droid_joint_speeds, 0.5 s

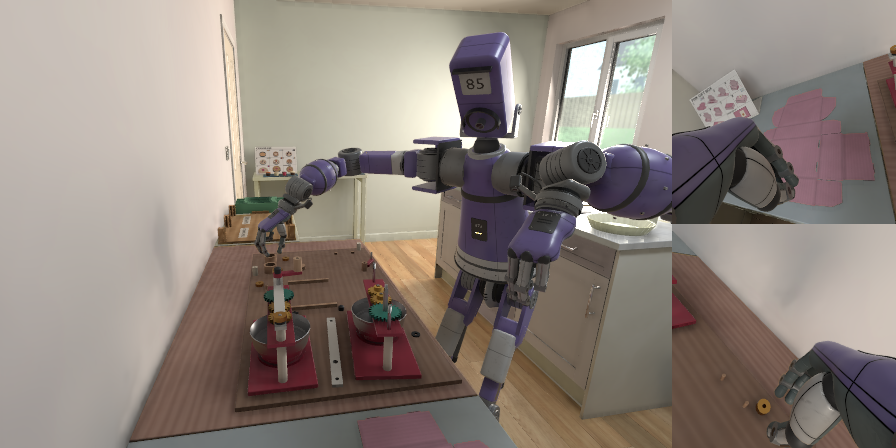R joints 105 78 -99 95 65 -46 41, 518 -448 128, 0 1 -100, 97 -22 0, 28, tips 15 25 124, 23 68 125, 7 68 125, -10 40 66. L joints 106 71 -73 106 69 -76 41, 521 331 274, 0 0 -100, -100 -8 0, 0, tips 14 -41 124, 24 -50 125, 6 -50 125, -10 -41 61. Torso joints 486. Base. Camera 1086 544 542, -62 -73 -28, -76 65 0

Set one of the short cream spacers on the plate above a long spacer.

[0.01, -0.12, -0.10, -0.38, -0.17, -0.15, 0.57, 0.71, 0.000, 0.000, 0.000, 0.000, 0.000, 0.000, 0.000, 0.000, 0.000, 0.000, 0.000, 0.000, -0.01, 0.00, -0.01, 0.00, 0.00, 0.01, 0.00, 1.00, 0.000, 0.000, 0.000, 0.000, 0.000, 0.000, 0.000, 0.000, 0.000, 0.000, 0.000, 0.000, 0.002, 0.000, 0.000, 0.000]
